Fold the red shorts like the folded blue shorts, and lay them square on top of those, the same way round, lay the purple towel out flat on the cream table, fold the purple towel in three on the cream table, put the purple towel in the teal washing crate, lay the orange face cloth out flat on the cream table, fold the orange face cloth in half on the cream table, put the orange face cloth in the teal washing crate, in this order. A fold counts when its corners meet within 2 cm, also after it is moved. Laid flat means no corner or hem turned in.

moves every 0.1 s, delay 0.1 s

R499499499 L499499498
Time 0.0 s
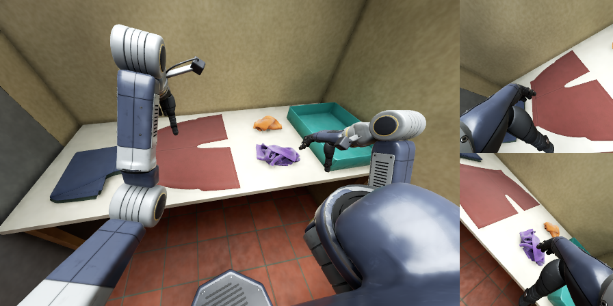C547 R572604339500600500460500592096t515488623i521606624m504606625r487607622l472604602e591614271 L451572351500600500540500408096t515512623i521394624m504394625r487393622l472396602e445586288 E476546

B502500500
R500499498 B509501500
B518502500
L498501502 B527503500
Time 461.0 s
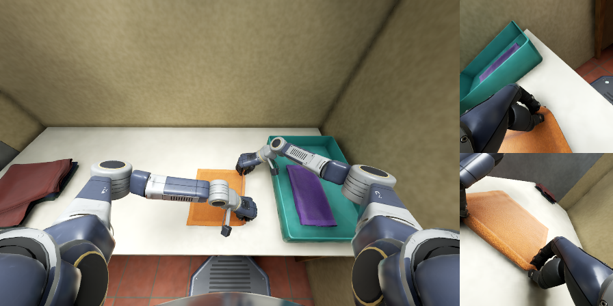C553 R512671347483599501401483501002t516535625i520552626m506551626r487547622l473549609e586597292 L510671293491600500400491501000t517460625i522444627m508448626r487452622l473452609e414598299 E500552

R497491499500500497500 L497489498500500496500e491494499
R496486499500500497500 L496487498500500496500e489492499
R497485499500500497500m499485492 L497486498500500496500e489493498
R498488499500500497500 L497488499500500496500
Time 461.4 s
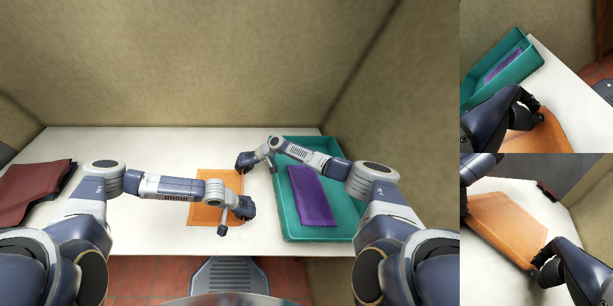C553 R511667347487599500401487501002t516534625i520552626m506551626r487547622l473549609e588592293 L509667293496600500400496501000t517460625i522444627m508447627r487452622l473452609e409595298 E500552

R498491499500500497500 L498491499500500497500
R498494499 L499495499500500498500
hold
hold
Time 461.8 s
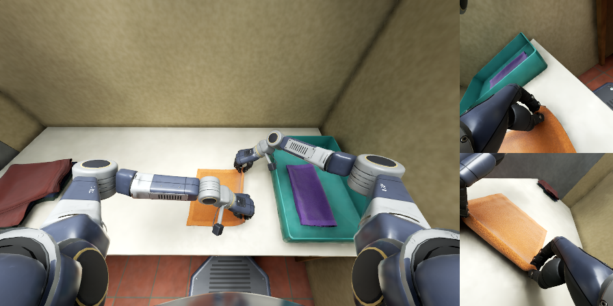C553 R510664347490600500400490501002t516534625i520552626m506551627r487547622l473549609e588589295 L508664293500600500400500501000t517460625i522444627m508447627r487452622l473452609e407594298 E500552

R500499499 L500499498
hold
L500500499
hold
hold
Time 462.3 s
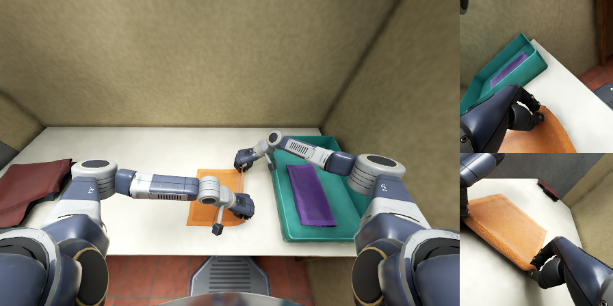C553 R510664347490599500401490501002t516534625i520552626m506551627r487547622l473549609e588590294 L508664293500600500400500501000t517460625i522444627m508447627r487452622l473452609e407594298 E500552

hold
L499501499
hold
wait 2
R499498499 L499497498
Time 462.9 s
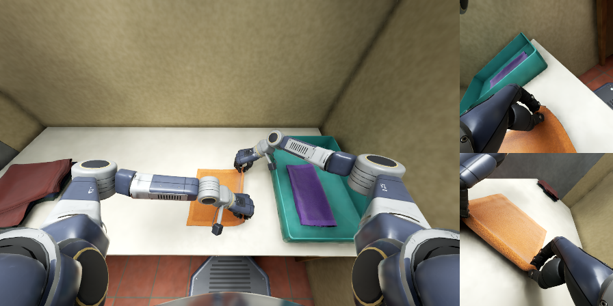C553 R510664347490599500401490501002t516534625i520552626m506551627r487547622l473549609e588590294 L508664293500600500400500501000t517460625i522444627m508447627r487452622l473452609e407594297 E500552

R497495499e499495503 L497495498
R495492499e498493505 L495493499
R493490499 L493491499
R491489499500500499500 L491489499
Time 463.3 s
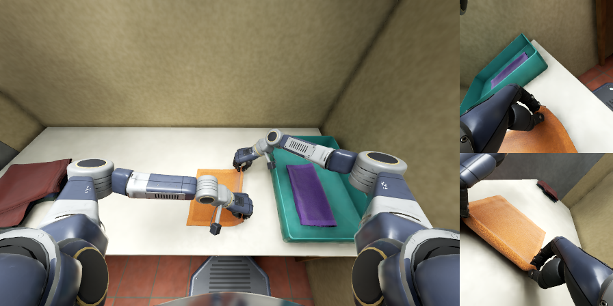C553 R508661347490599500401490501002t516534625i520552626m506551627r487547622l473549609e588587296 L506661293500600500400500501000t517460625i522444627m508447627r487452622l473452609e405592297 E500552

R489487499 L489488499
R487485499 L486486499
R485485499 L484485499
R483485499501500499500 L483486499
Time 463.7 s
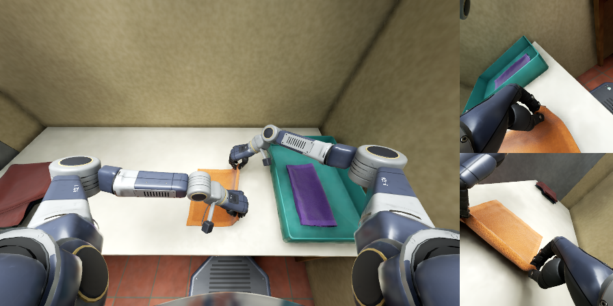C553 R502654347491600500400491501002t516534625i520552626m506551627r487547622l473549609e586583298 L499654293500600500400500501000t517460625i522444627m508447627r487452622l473452609e399587295 E500552

R482485500e489488511 L482486499
R481486500e488488511 L481487499e483481493
R480488500500500499500 L480488499e482480491
R480491499 L480491499
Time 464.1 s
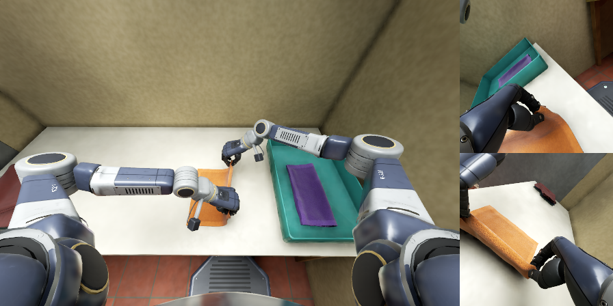C553 R493648348493600500400493501002t516534625i520552626m506551627r487547622l473549609e581578303 L491649294500600500400500501000t517460625i522444627m508447627r487452622l473452609e391579292 E500552

R480494499 L480494499
R479498500 L479498499
R478501500500500499500 L478501499
R478503500 L478503499
